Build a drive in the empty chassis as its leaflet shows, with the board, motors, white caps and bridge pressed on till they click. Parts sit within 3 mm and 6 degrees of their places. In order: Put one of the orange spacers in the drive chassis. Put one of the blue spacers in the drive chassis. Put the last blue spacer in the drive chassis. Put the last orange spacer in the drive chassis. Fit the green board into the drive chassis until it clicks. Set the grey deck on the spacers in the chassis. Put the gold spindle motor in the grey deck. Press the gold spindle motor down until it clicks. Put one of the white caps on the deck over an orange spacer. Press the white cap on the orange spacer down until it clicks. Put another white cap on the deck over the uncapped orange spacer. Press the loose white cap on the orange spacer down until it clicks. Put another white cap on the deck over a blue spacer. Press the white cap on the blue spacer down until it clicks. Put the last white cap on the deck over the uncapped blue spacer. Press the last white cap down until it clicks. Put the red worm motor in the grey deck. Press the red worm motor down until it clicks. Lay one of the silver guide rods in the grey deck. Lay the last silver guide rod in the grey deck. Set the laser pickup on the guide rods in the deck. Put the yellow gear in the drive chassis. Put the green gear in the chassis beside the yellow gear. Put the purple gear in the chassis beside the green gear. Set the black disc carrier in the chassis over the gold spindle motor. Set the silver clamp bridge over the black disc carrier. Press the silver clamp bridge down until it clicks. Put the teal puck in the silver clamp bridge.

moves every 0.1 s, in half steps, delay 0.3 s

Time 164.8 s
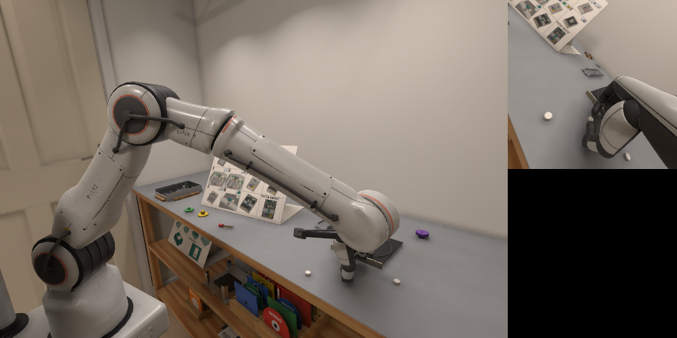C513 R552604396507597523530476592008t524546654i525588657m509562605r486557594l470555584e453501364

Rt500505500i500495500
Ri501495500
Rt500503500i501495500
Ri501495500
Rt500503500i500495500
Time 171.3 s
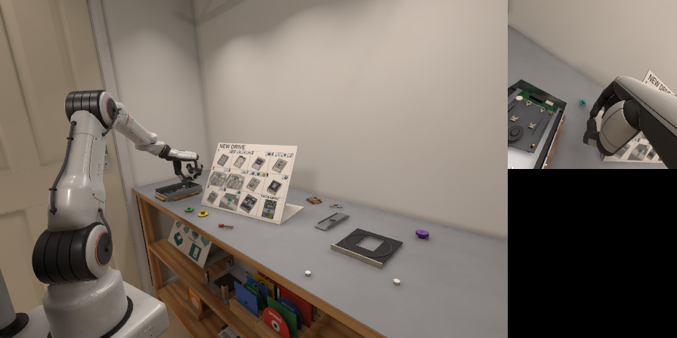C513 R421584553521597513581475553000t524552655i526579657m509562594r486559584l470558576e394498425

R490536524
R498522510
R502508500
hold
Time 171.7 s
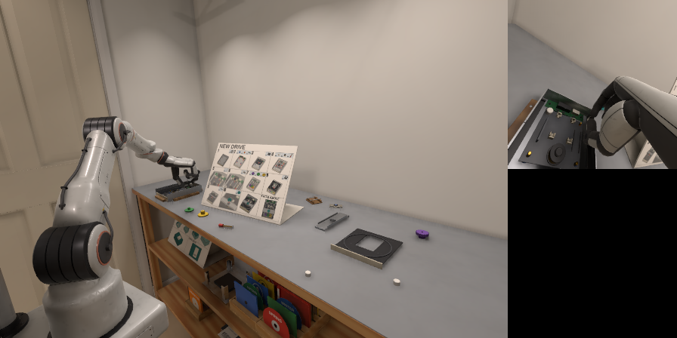C513 R413595569522597511584476548000t524552655i526579657m509562594r486559584l470558576e389515442

hold
hold
hold
hold
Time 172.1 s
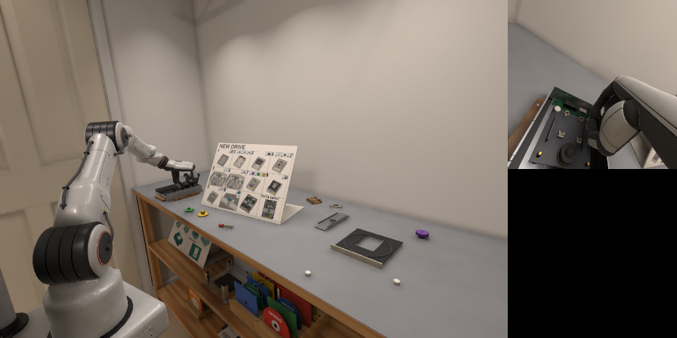C513 R412598571522597513584475548000t524552655i526579657m509562594r486559584l470558576e388517444

R503496495
hold
hold
hold
hold
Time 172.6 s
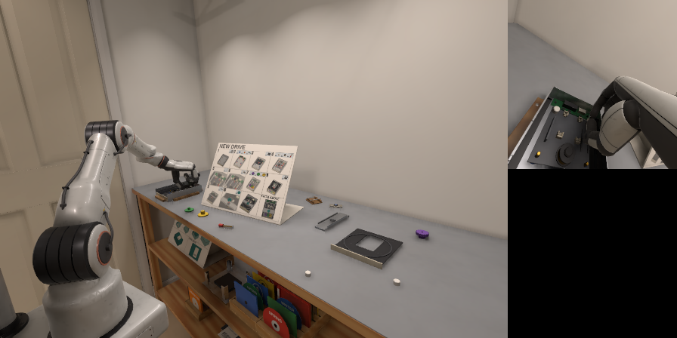C513 R412598570522597513584475548000t524552655i526579657m509562594r486559584l470558576e388516443

R500500498500502500500
R500502498
R500504498
R501504496
R501506496
R500506498
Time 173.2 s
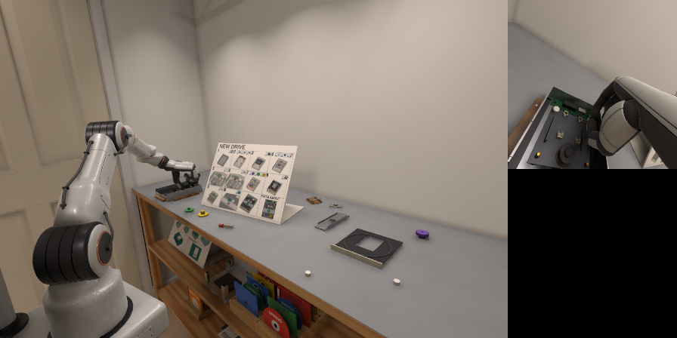C513 R412598570522597512584475548000t524552655i526579657m509562594r486559584l470558576e388517444

hold
hold
hold
hold
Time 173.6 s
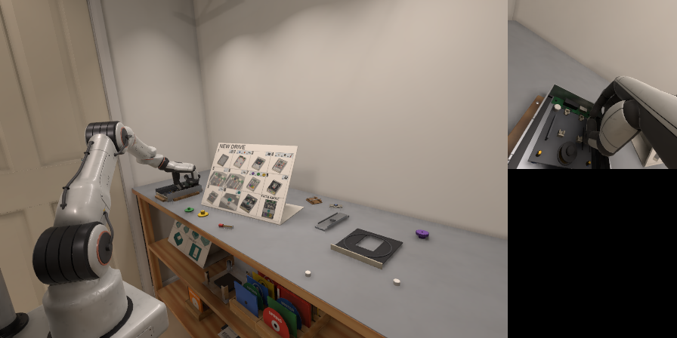C513 R413600570522597512584475548000t524552655i526579657m509562594r486559584l470558576e388517444

Rt499503499
Rt500502499i501498499
Rt501500500i500501500l500500501
Rt501499500l500500501
Rt500498500i499502500l501500500
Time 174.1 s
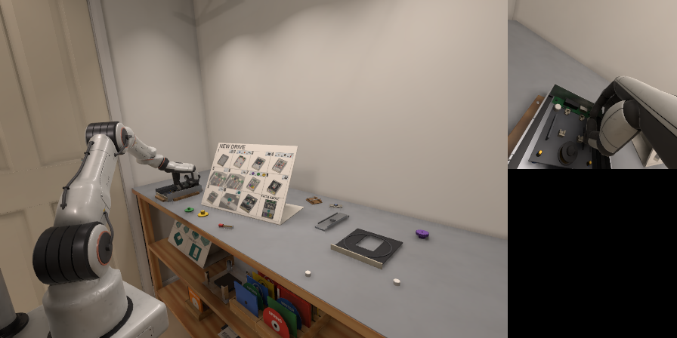C513 R413600570522597512584475548000t524552655i526579657m509562594r486559584l470558576e388517444

Rt500496500i499505500m500500503r500499502l501499502
Rt500498500m500498505r500500504l500500502
Rm500498506r500501505l500499502
Ri500501499m500499505r500501505l500500502
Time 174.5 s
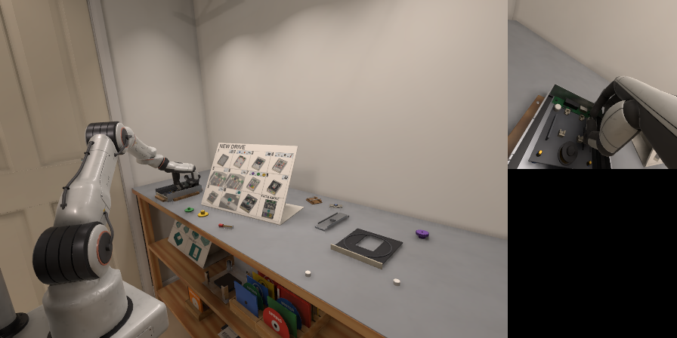C513 R413600570522597512584475548000t525551655i526580657m509562594r485559584l469558576e388517444

R499498496i500500499r500500503l501500502
R497498495m500501503r500500502l501500502
Rm500501503r500499502l501500502
Rl500500502
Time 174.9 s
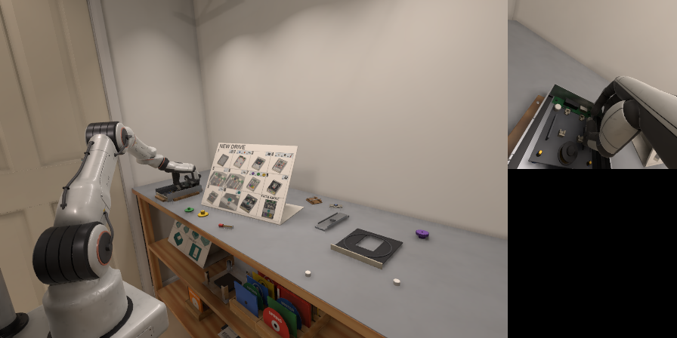C513 R413600570522597512584475548003t524548655i525585657m509560601r486559589l469557579e388517444

Rm499501502r500499502l500500502
hold
Rr500499501l501499501
Rr500499501l501499501
Rl501499501
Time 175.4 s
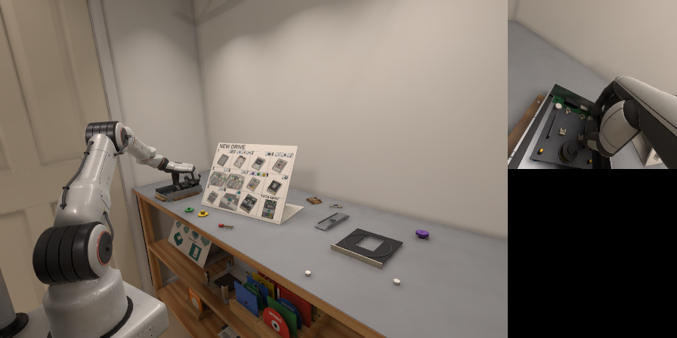C513 R412600570522597512584475548004t524549655i525585657m509561605r486558593l469557583e388517444

R500494498
R500490498t500501500
R500488498499502504500t500505500i501495500
R502492499496504509500
R503496497493506513500t500504500i501495500
R502498499493506513500t500503500i501495500
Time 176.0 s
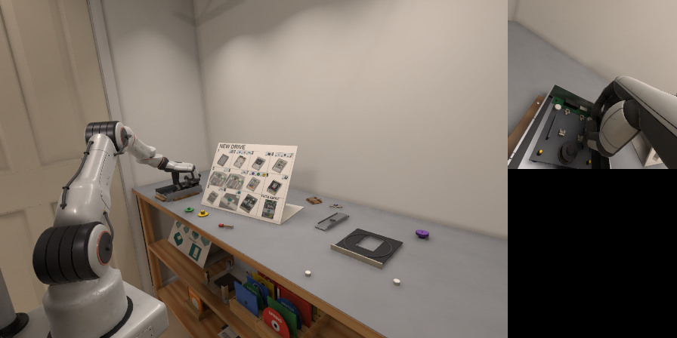C513 R412599570522597512584475548003t524549655i525585657m509561605r486557594l470555584e388517444

R500496498493506513500t500503500i500495500
R500498498493508513500t500504500i500495500
R502496499495508513500t500504500i500496500
R502498499495506513500t500501499i500498499
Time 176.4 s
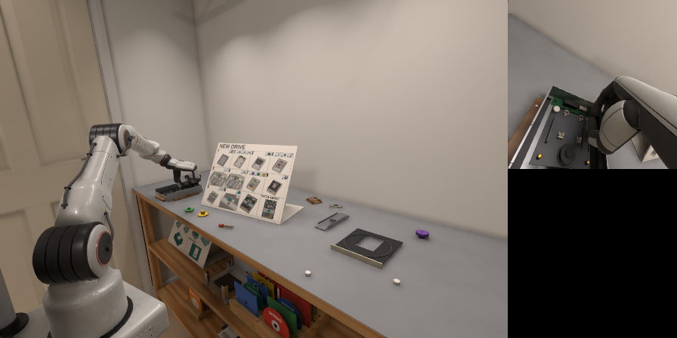C513 R412599570514599508588484545000t524554655i527579657m508562605r486557594l470555584e389519445

R503500497495504511500t500503497i500495497m500500498r500500498l500500499
R500502498t500502498i500496498m500500496r500500496l501501497
R500506498i501497499m500500495r500500496l501501496
R499508496m500500496r500500496l501501496
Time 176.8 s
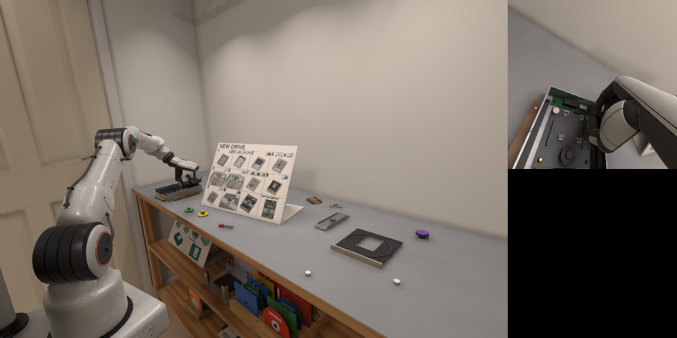C513 R411599570504600502591496541000t524557655i527576657m508562605r486557594l470555584e391522448

R499508496i501498499m499500496r500501496l500501497
R499512496
R499514496m500501498r500501498
R499518496t501505498i501496498
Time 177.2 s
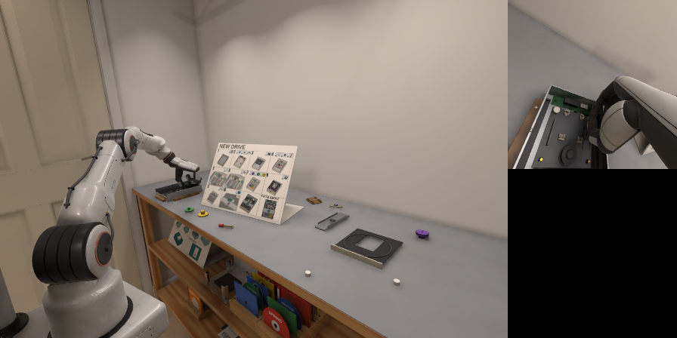C513 R411600570503600501591497540000t524557654i527574656m509562599r486557589l470557579e392523449

R499522496t501507497i501493497m501501497r500501497l500501498
R499524494t501507498m501500496r500501496l501501497
R499524494i500493498m501500496l501501497
Rm500500496r499501496l500501497
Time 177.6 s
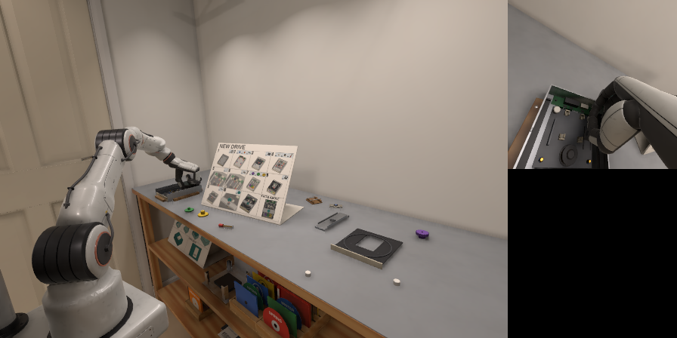C513 R411601570503600502591497540000t525558653i528574655m508563597r486558586l469557578e392523449

Rm500501497
Rm500501497r499502497l500501498
hold
R499518494
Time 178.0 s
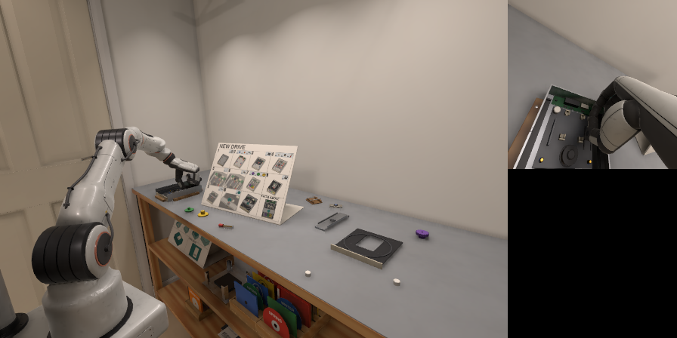C513 R411601570503600503591496541000t524558653i527574654m509563591r486559581l469559574e392523449

R499510494
R499502496
R499494496
R501488496
R501482496
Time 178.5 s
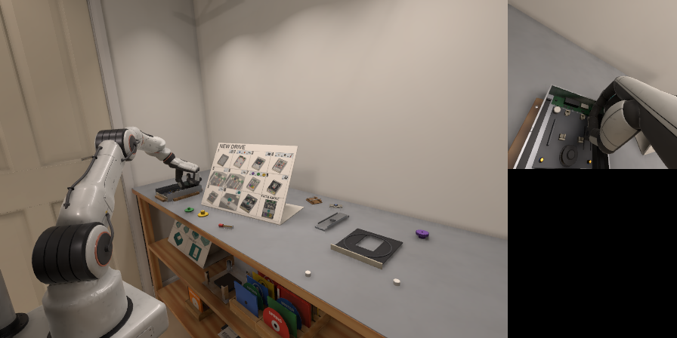C513 R411601570503600502591497540000t524558653i527574655m509564589r485561580l469560572e392523449

R501470494t501505497i501496497m500500502r500500501l501499501
R504460493t501498499i500504499m500497505r500500504l501499502
R512440474500498500500t500490500i498511500m500496510r500497511l502496507
R525422446500496500500t500488502i498512501m500499508r500497512l501498506
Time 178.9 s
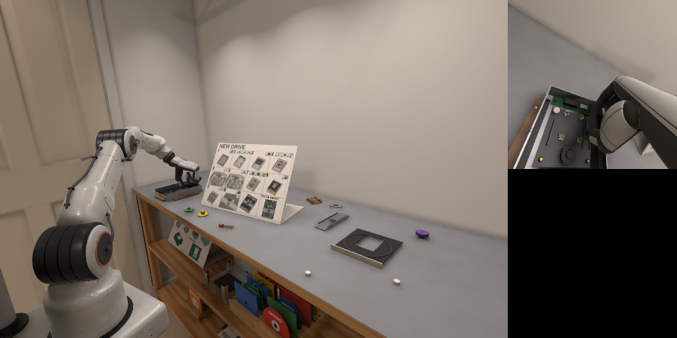C513 R411599570503600501591497540000t524558654i527574656m509564589r485561580l469560572e392523449

R536418424500492500500t500491501m500500506l500499504
R541434413500490500500m500499504l500499502
R545450406498490500500i500501500m499500503r500500502l500500502
R549456398498492500500m499500503r500500501l500500502
